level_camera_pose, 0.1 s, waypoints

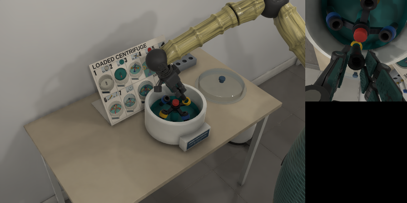R 116 933 1060, 40 87 29, -56 -2 83, 28. Base. Camera 1146, 1 69 72, 100 -1 0
R529733515540587529444498583028 B500500500

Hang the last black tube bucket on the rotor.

R530736515539587531441498581000
